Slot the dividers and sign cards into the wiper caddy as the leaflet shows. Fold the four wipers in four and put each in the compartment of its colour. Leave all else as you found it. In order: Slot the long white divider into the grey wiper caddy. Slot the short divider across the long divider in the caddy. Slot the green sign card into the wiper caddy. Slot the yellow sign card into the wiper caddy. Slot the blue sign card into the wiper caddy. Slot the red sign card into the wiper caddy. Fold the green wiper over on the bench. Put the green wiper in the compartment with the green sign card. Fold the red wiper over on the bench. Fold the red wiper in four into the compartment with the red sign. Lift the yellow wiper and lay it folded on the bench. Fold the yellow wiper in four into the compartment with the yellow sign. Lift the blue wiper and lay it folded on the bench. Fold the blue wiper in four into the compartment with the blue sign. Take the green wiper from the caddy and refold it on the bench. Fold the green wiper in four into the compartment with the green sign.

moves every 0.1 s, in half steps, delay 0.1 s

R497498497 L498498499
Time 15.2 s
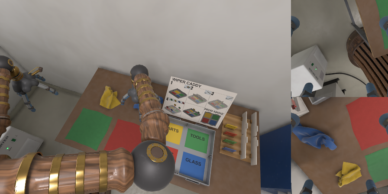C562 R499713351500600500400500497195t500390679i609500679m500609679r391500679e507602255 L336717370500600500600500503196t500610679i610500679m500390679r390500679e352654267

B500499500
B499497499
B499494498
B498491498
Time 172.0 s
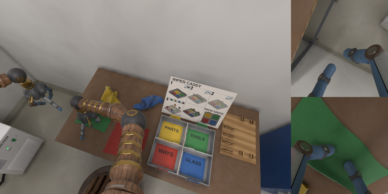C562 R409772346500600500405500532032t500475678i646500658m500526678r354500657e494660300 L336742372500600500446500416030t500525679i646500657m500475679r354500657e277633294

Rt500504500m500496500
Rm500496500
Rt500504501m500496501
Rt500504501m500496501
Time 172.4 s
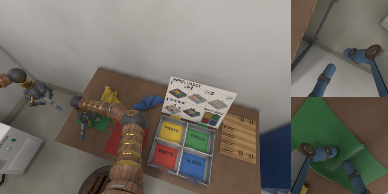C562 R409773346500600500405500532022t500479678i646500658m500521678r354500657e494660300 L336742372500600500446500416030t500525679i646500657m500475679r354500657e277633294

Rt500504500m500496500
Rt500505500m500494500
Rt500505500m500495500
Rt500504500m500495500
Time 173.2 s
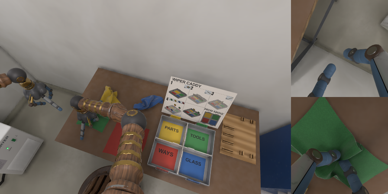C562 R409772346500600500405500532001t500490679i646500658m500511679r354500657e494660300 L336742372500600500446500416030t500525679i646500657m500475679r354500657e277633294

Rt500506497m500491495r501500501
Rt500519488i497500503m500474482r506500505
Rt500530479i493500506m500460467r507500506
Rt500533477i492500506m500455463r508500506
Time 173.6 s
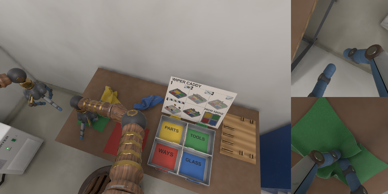C562 R409772346500600500405500532000t500491680i645500659m500509680r357500660e494660300 L336742372500600500446500416030t500525679i646500657m500475679r354500657e277633294

Ri492500506r508500506
Rt500532477i492500506r508500506
Ri492500505r508500505
Ri492500505r508500505
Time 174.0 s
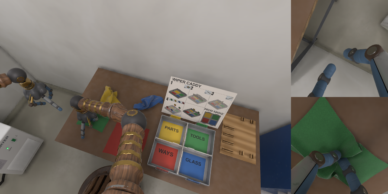C562 R409772346500600500405500532000t500491680i634500667m500509680r367500667e494660300 L336742372500600500446500416030t500525679i646500657m500475679r354500657e277633294

Ri492500505r508500505
Ri492500505r508500505
Ri491500505r509500505
Ri493500504
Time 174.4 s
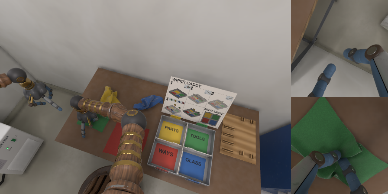C562 R409772346500600500405500532000t500491680i624500673m500509680r377500674e494660300 L336742372500600500446500416030t500525679i646500657m500475679r354500657e277633294

Ri495500502r505500502
Ri496500502r504500501
Rr503500501
Ri498500501
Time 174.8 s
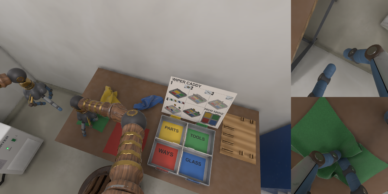C562 R409772346500600500405500532000t500491680i617500677m500509680r384500677e494660300 L336742372500600500446500416030t500525679i646500657m500475679r354500657e277633294

hold
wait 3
R503502497
R503500497
R503494495
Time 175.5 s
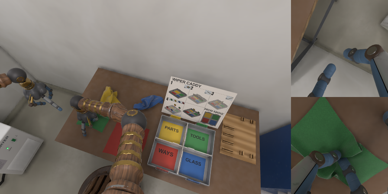C562 R409772346500600500405500532000t500491680i616500677m500508680r384500677e494660300 L336742372500600500446500416030t500525679i646500657m500475679r354500657e277633294

R503488495
R501482498
R500478498
R500478498
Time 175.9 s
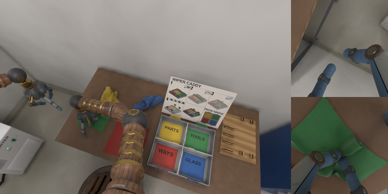C562 R410769346500600500405500532000t500491680i616500677m500508680r384500677e496659301 L336742372500600500446500416030t500525679i646500657m500475679r354500657e277633294

R501478498
R501478498e500486510
R501478498
R501480498
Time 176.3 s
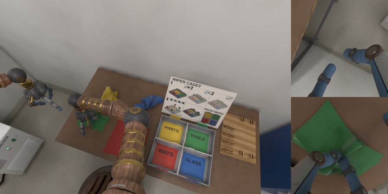C562 R410764346500600500405500532000t500491680i616500677m500508680r384500677e497657302 L336742372500600500446500416030t500525679i646500657m500475679r354500657e277633294

R501484498
R501488498
R501492498
hold
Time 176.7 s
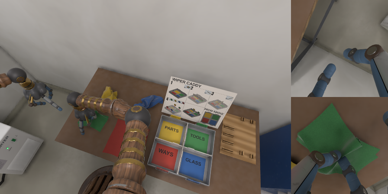C562 R410762346500600500405500532000t500491680i616500677m500508680r384500677e498656303 L336742372500600500446500416030t500525679i646500657m500475679r354500657e277633293

hold
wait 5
R501494498
R501488498
R501482498
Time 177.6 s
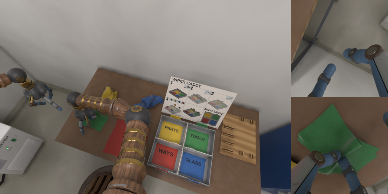C562 R410761346500600500405500532000t500491680i616500677m500508680r384500677e498655303 L336742372500600500446500416030t500525679i646500657m500475679r354500657e277633294

R501476498
R501470498
R501466498
R501466496
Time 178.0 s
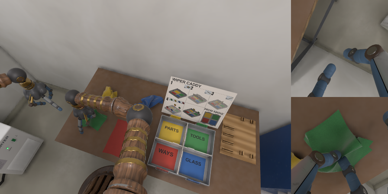C562 R410755346500600500405500532000t500491680i616500677m500508680r384500677e500653304 L336742372500600500446500416030t500525679i646500657m500475679r354500657e277633293

R501466498e500480510
R501466498
R503464497
R507466494
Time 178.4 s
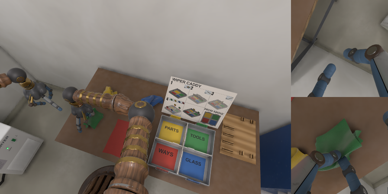C562 R410747346500600500405500532000t500491680i616500677m500508680r384500677e503649305 L336742372500600500446500416030t500525679i646500657m500475679r354500657e277633294

R509466496
R511468493
R513468493
R511472493
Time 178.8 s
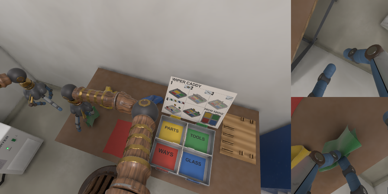C562 R412740345500600500405500532000t500491680i616500677m500508680r384500677e506647306 L336742372500600500446500416030t500525679i646500657m500475679r354500657e277633294

R511476493e506486507
R509482494
R505488497
hold
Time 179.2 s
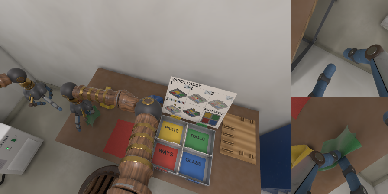C562 R413736345500600500405500532000t500491680i616500677m500508680r384500677e509645307 L336742372500600500446500416030t500525679i646500657m500475679r354500657e277633293

R501498498
hold
hold
hold
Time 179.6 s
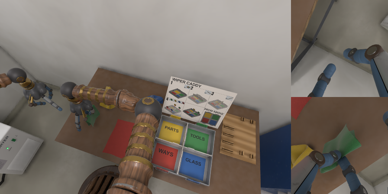C562 R414736345500600500405500532000t500491680i616500677m500508680r384500677e509645307 L336742372500600500446500416030t500525679i646500657m500475679r354500657e277633293

hold
hold
hold
hold
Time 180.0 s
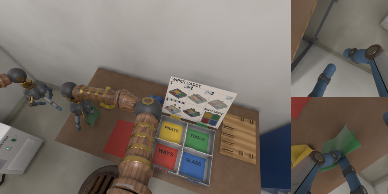C562 R414736345500600500405500532000t500491680i616500677m500508680r384500677e509645307 L336742372500600500446500416030t500525679i646500657m500475679r354500657e277633293

hold
hold
hold
hold
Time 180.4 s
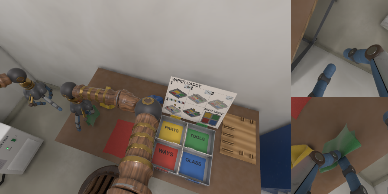C562 R413736345500600500405500532000t500491680i616500677m500508680r384500677e509645307 L336742372500600500446500416030t500525679i646500657m500475679r354500657e277633293

hold
hold
R509494496500502500500
R517490494500504500500
R531482491500508500500
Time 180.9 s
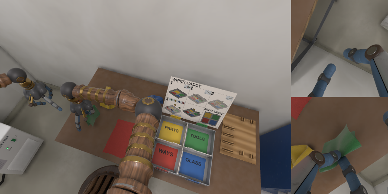C562 R415736345500600500406500533000t500491680i616500677m500508680r384500677e510645306 L336742372500600500446500416030t500525679i646500657m500475679r354500657e277633293

R546476487500512500500
R558470484500514500500e553490488
R564468483500516500500e558488484
R564468483500516500500e558490482
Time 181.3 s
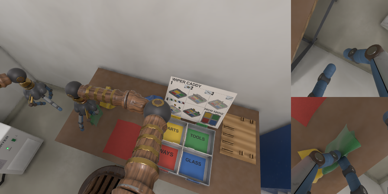C562 R425730343500600500409500542000t500491680i616500677m500508680r384500677e523643303 L336742372500600500446500416030t500525679i646500657m500475679r354500657e277633293

R564468483498516500500e555490481
R566468484498516500500
R566468484500516498500
R568472484500516498500
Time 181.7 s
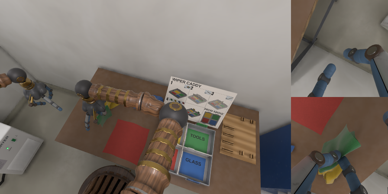C562 R440723339499600501415499553000t500491680i616500677m500508680r384500677e537641297 L336742372500600500446500416030t500525679i646500657m500475679r354500657e277633293

R568474484498514500500
R568478484498512500500e552488469
R571480486500512498500e550484470
R569482486500516498500e548488468
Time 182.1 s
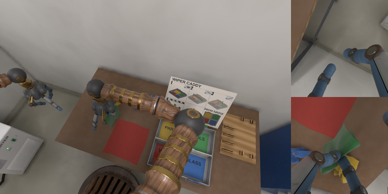C562 R455718337499600501421499562000t500491680i616500677m501508680r384500677e551639289 L336742372500600500446500416030t500525679i646500657m500475679r354500657e277633293

R567486486498520500500
R569490486498522500500
R569492486500524498500
R571494487500524498500
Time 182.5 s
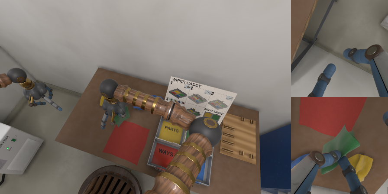C562 R468716335499600500430499572000t500491680i616500677m501508680r384500677e559639282 L336742372500600500446500416030t500525679i646500657m500475679r354500657e277633293

R573496487498522500500e541496455
R573498487500520500500e541492455
R573498487500520498500
R573498487500520500500
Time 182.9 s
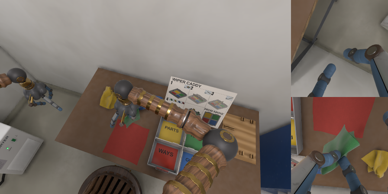C562 R486715332500600501445499584000t500491680i616500677m501508680r384500677e571639268 L336742372500600500446500416030t500525679i646500657m500475679r354500657e277633293

R573498487500518500500
R573498487498518499500
R573498487500520498500e528492454
R573498487500520500500e528492452
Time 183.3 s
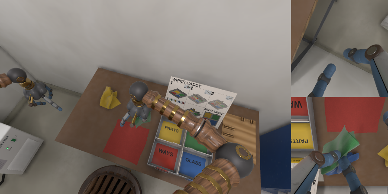C562 R502714330500600500458500591000t500491680i616500677m501508680r384500677e579638256 L336742372500600500446500416030t500525679i646500657m500475679r354500657e277633293

R573498487500520500500e524494453
R573498489500520498500e522498454
R575498488500520498500e521496456
R573500487500520500500e519494457
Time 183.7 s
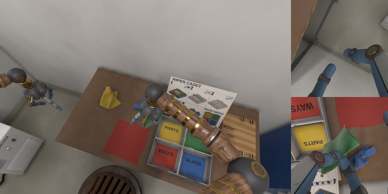C562 R519714328500600500473500596000t500491680i616500677m501508680r384500677e584637245 L336742372500600500446500416030t500525679i646500657m500475679r354500657e277633293

R573498487500518500500
R573498487500518500500
R573498487500520498500
R573498487500520498500
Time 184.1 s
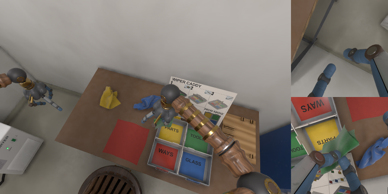C562 R535714326500600500487500599000t500491680i616500677m501508680r384500677e588636235 L336742372500600500446500416030t500525679i646500657m500475679r354500657e277633293

R573498487500520500500e512492464 L501498498
R573498487500520500500e511492467
R573498487501520498500e509494467
R573498487501520498500e506496472
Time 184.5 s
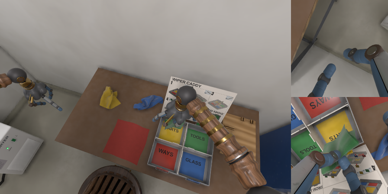C562 R551714324500600500503500600000t500491680i616500677m501508680r384500677e591635226 L336742372500600500446500416030t500525679i646500657m500475679r354500657e277633293

R573498487500518500500e506494474
R573500487500518500500
R571500487500520500500
R565500489500522500500m499457463
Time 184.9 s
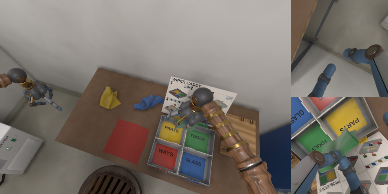C562 R568714322500600500518500598000t500491680i616500677m501508680r384500677e592635219 L336742372500600500446500416030t500525679i646500657m500475679r354500657e277633293

R561500490500522498500
R563506487500516498500e502496491
R563514487e502496489
R562524485502502500500e500502492
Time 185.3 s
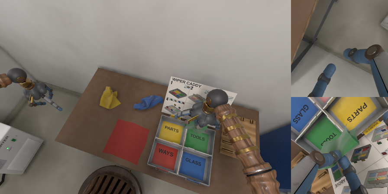C562 R582715320500600500531500595000t500491680i616500677m502508679r384500677e592634216 L336742372500600500446500416030t500525679i646500657m500475679r354500657e277633294

R560534486e499508494
R557540491
R549544499
R533546511
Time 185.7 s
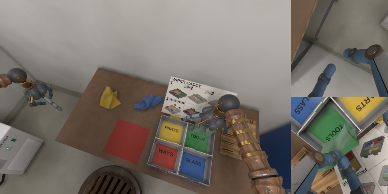C562 R595724318499600500531500595000t500491680i616500677m502508679r384500677e591637215 L336742372500600500446500416030t500525679i646500657m500475679r354500657e277633293

R517542521
R505530519
R502516510
R500506502
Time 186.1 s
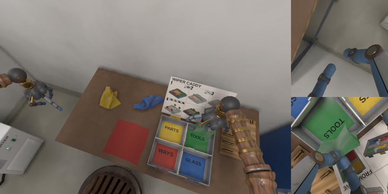C562 R599732322499600500531500595000t500491680i616500677m502508679r384500677e590641220 L336742372500600500446500416030t500525679i646500657m500475679r354500657e277633294

hold
hold
hold
hold
